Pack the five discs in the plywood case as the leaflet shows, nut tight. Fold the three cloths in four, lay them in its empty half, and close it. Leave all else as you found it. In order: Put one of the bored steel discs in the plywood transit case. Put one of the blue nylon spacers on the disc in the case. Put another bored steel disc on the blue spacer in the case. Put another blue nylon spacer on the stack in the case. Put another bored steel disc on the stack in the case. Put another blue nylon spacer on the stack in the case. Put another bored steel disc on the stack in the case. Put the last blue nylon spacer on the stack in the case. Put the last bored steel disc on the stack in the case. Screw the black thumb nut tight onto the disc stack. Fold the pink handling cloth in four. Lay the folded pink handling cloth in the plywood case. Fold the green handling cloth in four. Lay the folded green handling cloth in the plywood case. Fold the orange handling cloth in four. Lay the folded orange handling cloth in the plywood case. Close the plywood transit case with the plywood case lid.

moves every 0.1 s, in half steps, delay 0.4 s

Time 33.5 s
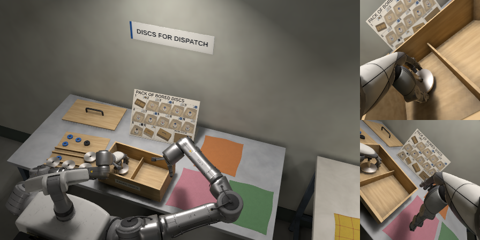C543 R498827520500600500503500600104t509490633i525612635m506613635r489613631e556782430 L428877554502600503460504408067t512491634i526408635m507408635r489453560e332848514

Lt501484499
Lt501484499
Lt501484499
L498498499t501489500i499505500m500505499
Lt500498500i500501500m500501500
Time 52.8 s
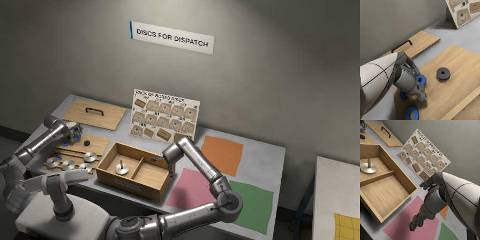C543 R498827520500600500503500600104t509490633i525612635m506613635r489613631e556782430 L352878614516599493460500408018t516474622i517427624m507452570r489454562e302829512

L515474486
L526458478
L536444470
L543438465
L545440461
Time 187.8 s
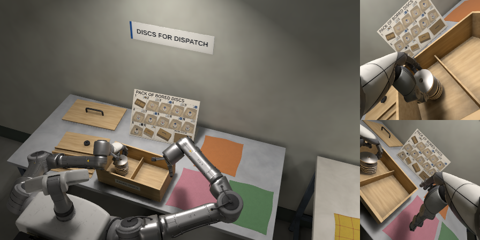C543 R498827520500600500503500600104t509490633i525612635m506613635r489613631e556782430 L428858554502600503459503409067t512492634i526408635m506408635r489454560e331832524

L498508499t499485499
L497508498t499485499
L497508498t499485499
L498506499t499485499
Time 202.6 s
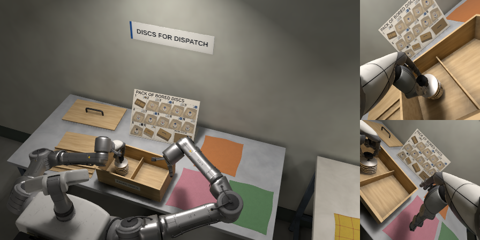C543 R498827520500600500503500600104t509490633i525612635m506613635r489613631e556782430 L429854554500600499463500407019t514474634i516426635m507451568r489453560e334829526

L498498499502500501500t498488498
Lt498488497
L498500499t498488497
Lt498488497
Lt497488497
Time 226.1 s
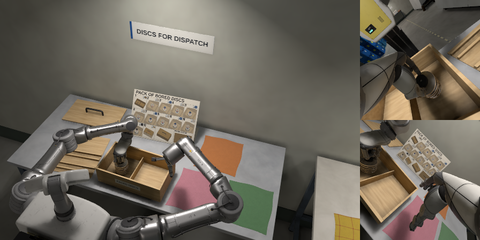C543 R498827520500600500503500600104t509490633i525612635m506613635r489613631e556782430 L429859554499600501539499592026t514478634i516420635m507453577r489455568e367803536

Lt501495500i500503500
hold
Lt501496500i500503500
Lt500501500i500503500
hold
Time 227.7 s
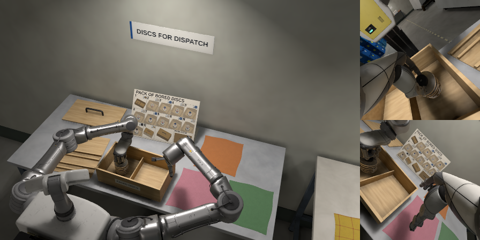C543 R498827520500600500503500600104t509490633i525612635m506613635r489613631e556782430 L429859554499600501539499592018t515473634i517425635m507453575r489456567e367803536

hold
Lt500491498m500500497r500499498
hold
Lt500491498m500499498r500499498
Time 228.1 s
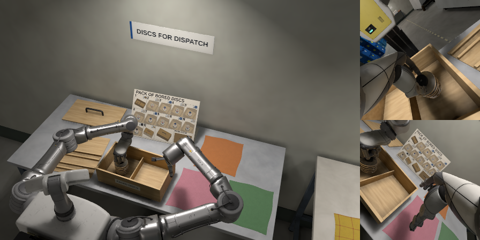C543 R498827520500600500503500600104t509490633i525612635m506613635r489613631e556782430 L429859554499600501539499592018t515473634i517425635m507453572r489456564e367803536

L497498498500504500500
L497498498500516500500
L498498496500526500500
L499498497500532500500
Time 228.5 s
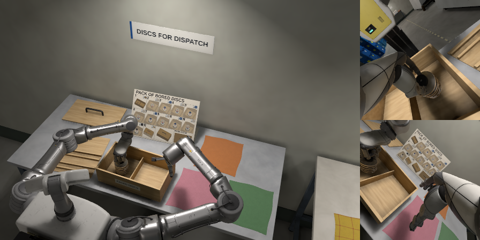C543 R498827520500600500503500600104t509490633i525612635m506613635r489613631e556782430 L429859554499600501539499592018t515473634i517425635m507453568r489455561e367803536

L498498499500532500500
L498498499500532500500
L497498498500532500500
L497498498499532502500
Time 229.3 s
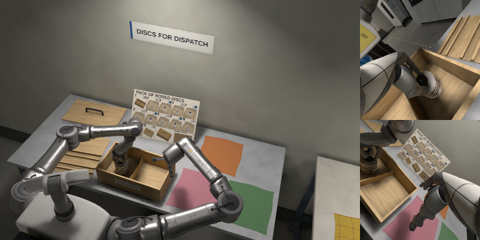C543 R498827520500600500503500600104t509490633i525612635m506613635r489613631e556782430 L429859554499600501572500570019t515473634i517424635m507452568r489454560e372795536

L498498499500528500500
L498498499500516500500t500492498i500508498r500499500
hold
L497498498
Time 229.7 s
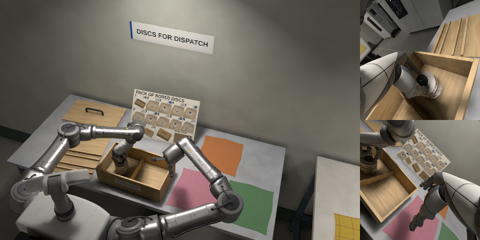C543 R498827520500600500503500600104t509490633i525612635m506613635r489613631e556782430 L429859554499600501586501552019t515473634i517424635m507452568r489454560e374792536

hold
Lt500495499i501505499
Lt500499500i500501500
Lt500501500i500499500
hold
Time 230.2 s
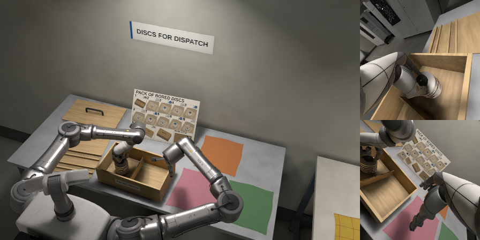C543 R498827520500600500503500600104t509490633i525612635m506613635r489613631e556782430 L429859554499600501589501546021t514475634i516423635m507452568r489453560e374792536

Li500499500
Lt500501500i500499500
Lt499503500i500496500
Lt499504500i500497500
Lm500501503r500501503
Lm500501506r500501505
Lt500501500m500500506r500501506
Lm500500507r500501506
Li501500500m500500506r500501505
Lm500500505r500502504
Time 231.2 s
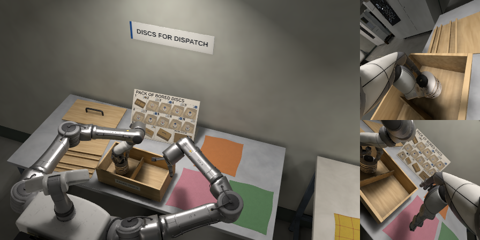C543 R498827520500600500503500600104t509490633i525612635m506613635r489613631e556782430 L429859554499600501589501545026t514478634i516420635m507453570r489454562e374792536

hold
hold
L498498499500492500500r500500501
L498498499500470500500
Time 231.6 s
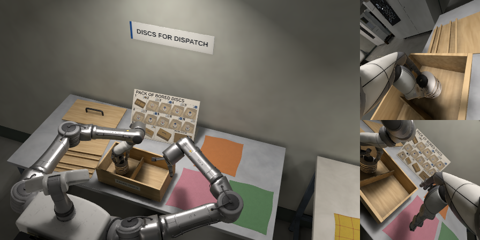C543 R498827520500600500503500600104t509490633i525612635m506613635r489613631e556782430 L429859554499600501589501545026t514479634i516420635m507453578r489456569e374792536

L498500499501448498500
L497500498501438498500
L497500498501436498500
L497498498501438498500
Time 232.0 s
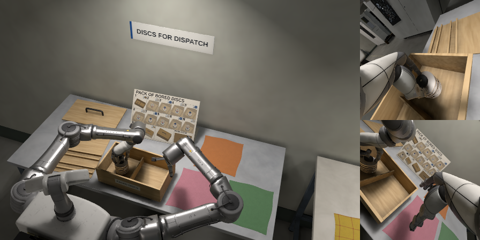C543 R498827520500600500503500600104t509490633i525612635m506613635r489613631e556782430 L429859554498600501587501550026t514479634i517420635m507453580r489457571e374792536

L497496498501438498500
L497498498499438497500
L497498498499436497500
L497498498501436498500
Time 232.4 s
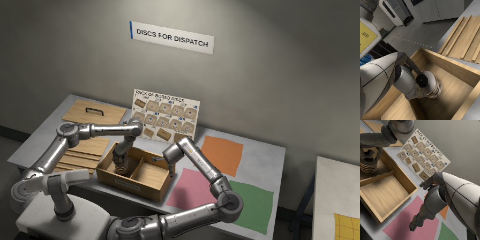C543 R498827520500600500503500600104t509490633i525612635m506613635r489613631e556782430 L429859554498600501557500582027t514479634i517420635m507453580r489457571e370794536

L497498498501436498500
L494500499499438497500
L496498500500438496500
L497498498502438497500
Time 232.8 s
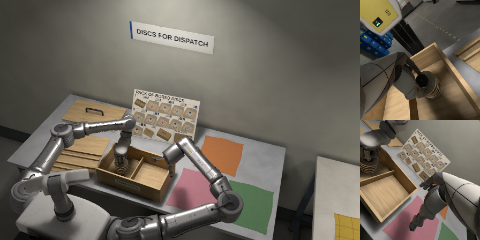C543 R498827520500600500503500600104t509490633i525612635m506613635r489613631e556782430 L429859554498600501514499599027t514479634i517420635m507453580r489457571e361795537

L497498498501438498500
L497498498501436498500
L498498499502436497500
L497500498502438497500
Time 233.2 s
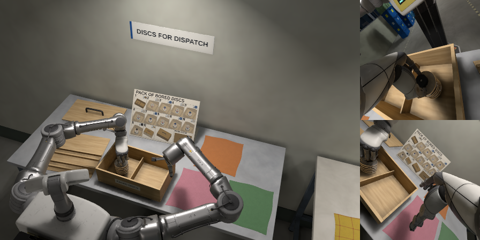C543 R498827520500600500503500600104t509490633i525612635m506613635r489613631e556782430 L429859554498600501468498595027t514479634i517420635m507453580r489457571e348796537

L497498498500516500500
hold
L505498499
hold
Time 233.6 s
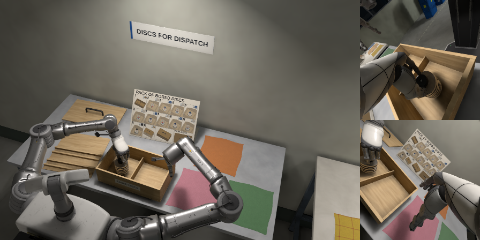C543 R498827520500600500503500600104t509490633i525612635m506613635r489613631e556782430 L429859554498600501433497574027t514479634i517420635m507453580r489457571e338796536

hold
L496496495500504500500t500503500i500497500
L499498497500508500500t499506500i500494500
L501500498500508500500t499509500i500491500
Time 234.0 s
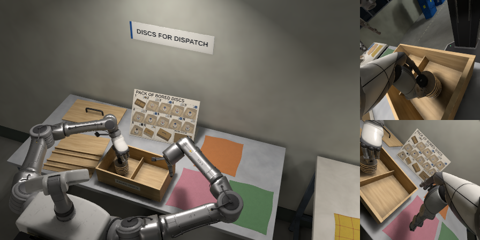C543 R498827520500600500503500600104t509490633i525612635m506613635r489613631e556782430 L429859554498600501438498578027t514479634i517420635m507453580r489457571e340797536

L498500499500508500500t499509500i500491500
L497498498500508500500
L497496498500508500500
L498496499500508500500
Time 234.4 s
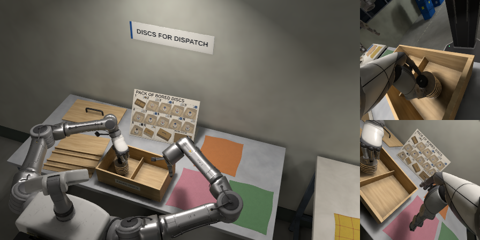C543 R498827520500600500503500600104t509490633i525612635m506613635r489613631e556782430 L429859554498600501441498580033t513483634i517415635m507453580r489457571e341797537

L498498499500508500500
L499500497500508500500
L499500497500506500500
Le511494502
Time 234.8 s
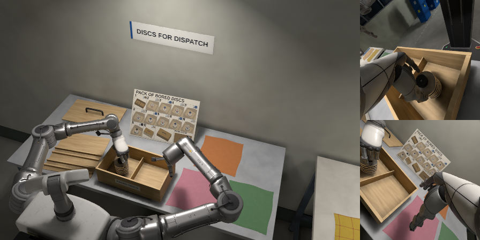C543 R498827520500600500503500600104t509490633i525612635m506613635r489613631e556782430 L429859554498600501445498584044t512490634i516408635m507453580r489457571e343797537

hold
hold
hold
hold
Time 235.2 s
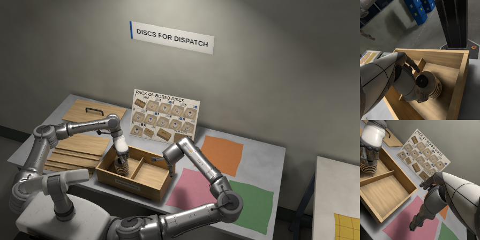C543 R498827520500600500503500600104t509490633i525612635m506613635r489613631e556782430 L429859554498600501450498586044t512490634i516408635m507453580r489457571e344797537

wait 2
L498498499500490500500
L498498499500470500500
L497498498501452498500
L497498498503446499500
L497498498501446498500
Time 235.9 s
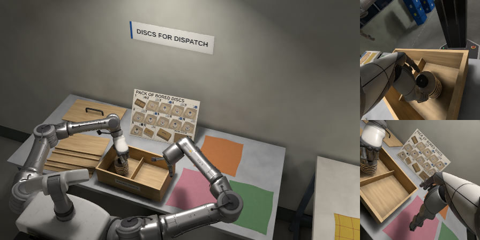C543 R498827520500600500503500600104t509490633i525612635m506613635r489613631e556782430 L429859554498600501449498586044t512490634i516408635m507453580r489457571e344797537

L498498499501444498500
L498498499501444498500
L499498497502446497500
L498498496502446497500
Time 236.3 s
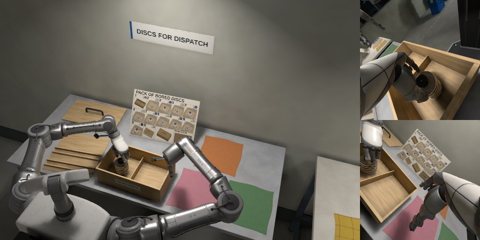C543 R498827520500600500503500600104t509490633i525612635m506613635r489613631e556782430 L429859554497600501423497564044t512490634i517408635m507453580r489457571e334796536

L497500498501446498500
L497498498501446498500
L499498497503448499500
L499498497503448499500
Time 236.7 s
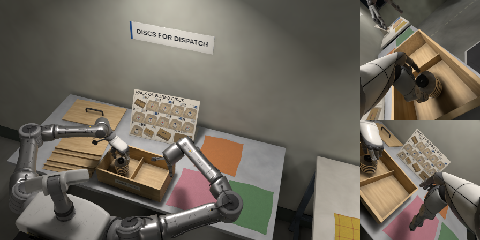C543 R498827520500600500503500600104t509490633i525612635m506613635r489613631e556782430 L429859554497600500404497529044t512490634i517408635m507453580r489457571e325794533

L499500497501448498500
L498500499502446497500
L498500499504452498500
L499498497503472499500
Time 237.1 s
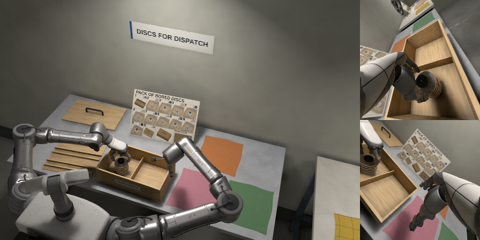C543 R498827520500600500503500600104t509490633i525612635m506613635r489613631e556782430 L429858554497600500400497491044t512490634i517408635m507453580r489457571e320794532

hold
hold
L498500499
hold
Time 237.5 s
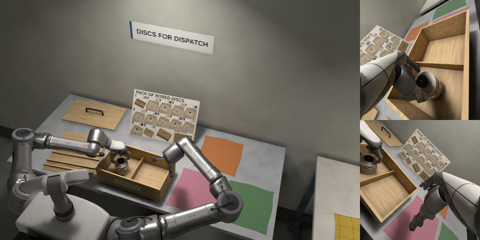C543 R498827520500600500503500600104t509490633i525612635m506613635r489613631e556782430 L429859554499600500410499456044t512490634i517408635m507453580r489457571e319801531

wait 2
Lt501498500i500503500
Lt501495500i500506500
hold
Li500505500
Lt500498500i499505500
Lt500498500
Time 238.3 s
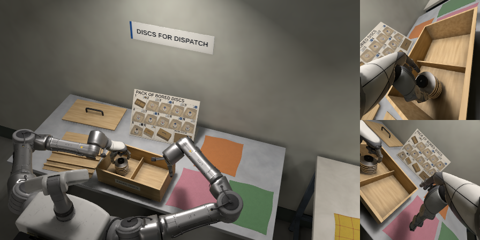C543 R498827520500600500503500600104t509490633i525612635m506613635r489613631e556782430 L429859554498600500411499455042t512489634i517409635m507453580r489457571e319801531

Li500505500
Lt500498500i500505500
Lt500497500
Lt500497500i500504500
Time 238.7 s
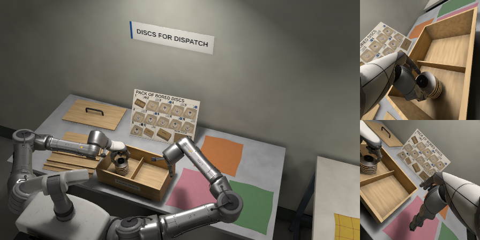C543 R498827520500600500503500600104t509490633i525612635m506613635r489613631e556782430 L429859554498600500411499455034t513485634i516417635m507453580r489457571e319801531

Lt500496500i500504500
Lt501496500i500504500
Lt501495500i500504500
Lt501495500i500505500
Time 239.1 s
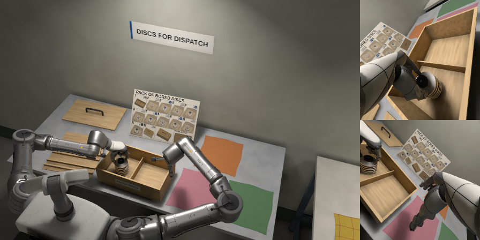C543 R498827520500600500503500600104t509490633i525612635m506613635r489613631e556782430 L429859554498600500411499455028t513482634i516422635m507453580r489457571e319801531

Lt501496500i500499500
Lt501496500i500499500
Li501505499
Lt500493498i501510498m500500497r500500497
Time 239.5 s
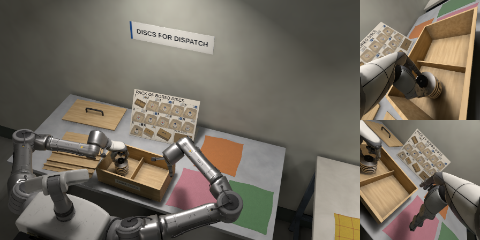C543 R498827520500600500503500600104t509490633i525612635m506613635r489613631e556782430 L429859554498600500411499455022t514477634i516425635m507453580r489457571e319801531

Lt500492498i501511498
Lt500492498m500500496r500500497
Lt500492499i501510498m500500497r500500497
Lt500492499m500500497r500500497
Lt500492499m500500497r500500497
Lt500492498m500500497r500499497
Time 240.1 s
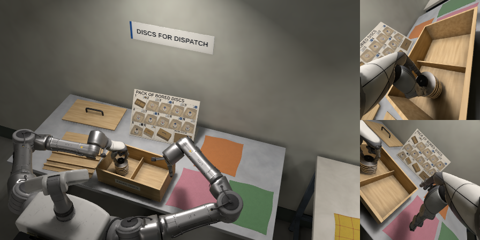C543 R498827520500600500503500600104t509490633i525612635m506613635r489613631e556782430 L429859554498600500411499455019t514475634i516426635m507453577r489457569e319801531

hold
Lt500492498m500500497r500499497
hold
Lt500492499m500500497r500499498
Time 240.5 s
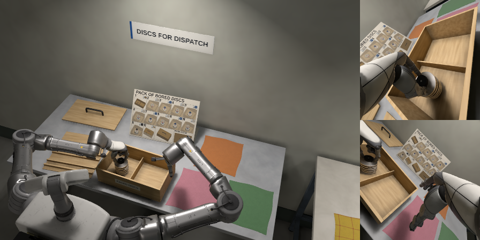C543 R498827520500600500503500600104t509490633i525612635m506613635r489613631e556782430 L429859554498600500411499455019t514475634i516427635m507452573r489457565e319801531

hold
Lt500492499m500499498r500499499
hold
L498498499500514500500
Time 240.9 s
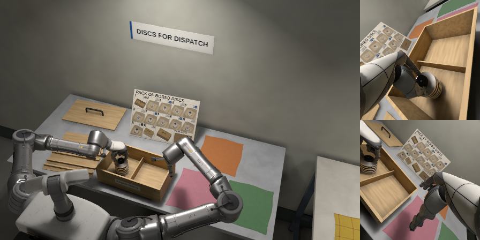C543 R498827520500600500503500600104t509490633i525612635m506613635r489613631e556782430 L429859554498600500411499455019t514475634i516427635m507452570r489455562e319801531

L498498499500532500500
L498498499499544502500
L498498499497548501500
L498498499498548499500
L498498499500548500500
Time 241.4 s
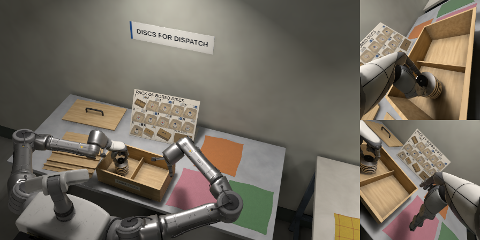C543 R498827520500600500503500600104t509490633i525612635m506613635r489613631e556782430 L429859554498600501408499462020t514475634i516427635m507451568r489454561e319799531

L499498497500550500500
L499496497499550502500
L498496499497550501500
L501498498497552501500
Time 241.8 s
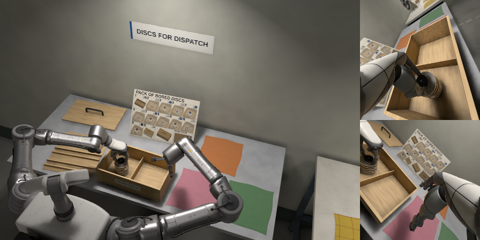C543 R498827520500600500503500600104t509490633i525612635m506613635r489613631e556782430 L429859554498600501400498495020t514475634i516427635m507451568r489454561e321793532

L498498499499560502500
L499498497499572502500
L499498497499580502500
L499498497497582501500
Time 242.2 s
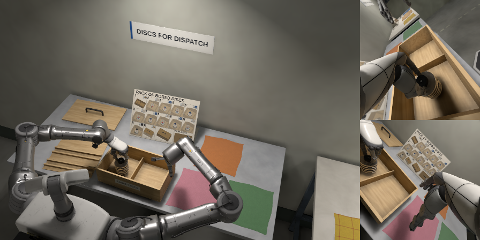C543 R498827520500600500503500600104t509490633i525612635m506613635r489613631e556782430 L429859554498600501405498531020t514475634i516427635m507451568r489454561e327793534

L499498497499582502500
L499496497499582502500
L501498498498582503500
L499498497500582504500
